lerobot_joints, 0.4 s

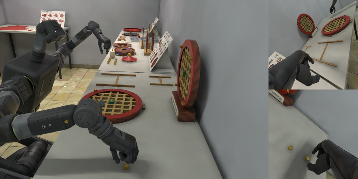R joints 124 73 -89 79 87 -64 7, 636 -498 43, 5 0 -100, 100 0 5, 20, tips 15 23 124, 15 71 125, 7 44 74, -10 40 66, -22 39 60. L joints 123 100 -63 99 122 -89 -31, 402 473 154, 13 -10 -99, -75 64 -17, 27, tips 15 -18 124, 15 -76 125, 6 -44 74, -10 -40 66, -22 -39 60. Torso joints 72. Base. Camera 669 -1014 547, -2 91 -42, 100 4 4
{"right_j1.pos": 123.6, "right_j2.pos": 72.7, "right_j3.pos": -89.2, "right_j4.pos": 79.4, "right_j5.pos": 86.7, "right_j6.pos": -63.5, "right_j7.pos": 7.3, "right_grip.pos": 21, "right_thumb_x.pos": 14.7, "right_thumb_y.pos": 22.7, "right_thumb_z.pos": 124.5, "right_index_x.pos": 15.1, "right_index_y.pos": 70.8, "right_index_z.pos": 125.1, "right_middle_x.pos": 6.5, "right_middle_y.pos": 44.0, "right_middle_z.pos": 74.4, "right_ring_x.pos": -9.7, "right_ring_y.pos": 39.8, "right_ring_z.pos": 65.6, "right_little_x.pos": -21.6, "right_little_y.pos": 39.0, "right_little_z.pos": 59.6, "left_j1.pos": 123.3, "left_j2.pos": 100.4, "left_j3.pos": -63.2, "left_j4.pos": 98.9, "left_j5.pos": 122.5, "left_j6.pos": -89.5, "left_j7.pos": -31.0, "left_grip.pos": 28, "left_thumb_x.pos": 15.1, "left_thumb_y.pos": -18.1, "left_thumb_z.pos": 124.4, "left_index_x.pos": 14.7, "left_index_y.pos": -75.7, "left_index_z.pos": 125.3, "left_middle_x.pos": 6.2, "left_middle_y.pos": -43.7, "left_middle_z.pos": 74.1, "left_ring_x.pos": -10.0, "left_ring_y.pos": -39.9, "left_ring_z.pos": 66.0, "left_little_x.pos": -21.5, "left_little_y.pos": -39.2, "left_little_z.pos": 59.7, "t1.pos": 72.4, "forward.pos": 0.0, "left.pos": 0.0, "turn_left.pos": 0.0}

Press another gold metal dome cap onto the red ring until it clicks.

{"right_j1.pos": 123.0, "right_j2.pos": 72.7, "right_j3.pos": -89.3, "right_j4.pos": 79.8, "right_j5.pos": 86.3, "right_j6.pos": -62.8, "right_j7.pos": 7.8, "right_grip.pos": 20, "right_thumb_x.pos": 14.7, "right_thumb_y.pos": 24.3, "right_thumb_z.pos": 124.5, "right_index_x.pos": 15.1, "right_index_y.pos": 69.9, "right_index_z.pos": 125.1, "right_middle_x.pos": 6.5, "right_middle_y.pos": 44.0, "right_middle_z.pos": 74.5, "right_ring_x.pos": -9.7, "right_ring_y.pos": 39.9, "right_ring_z.pos": 65.1, "right_little_x.pos": -21.3, "right_little_y.pos": 39.0, "right_little_z.pos": 59.3, "left_j1.pos": 123.3, "left_j2.pos": 100.4, "left_j3.pos": -63.2, "left_j4.pos": 98.9, "left_j5.pos": 122.5, "left_j6.pos": -89.5, "left_j7.pos": -31.0, "left_grip.pos": 28, "left_thumb_x.pos": 15.2, "left_thumb_y.pos": -17.6, "left_thumb_z.pos": 124.4, "left_index_x.pos": 14.6, "left_index_y.pos": -75.6, "left_index_z.pos": 125.3, "left_middle_x.pos": 6.2, "left_middle_y.pos": -43.8, "left_middle_z.pos": 74.3, "left_ring_x.pos": -10.0, "left_ring_y.pos": -39.9, "left_ring_z.pos": 65.6, "left_little_x.pos": -20.6, "left_little_y.pos": -39.5, "left_little_z.pos": 58.9, "t1.pos": 72.4, "forward.pos": 0.0, "left.pos": 0.0, "turn_left.pos": 0.0}
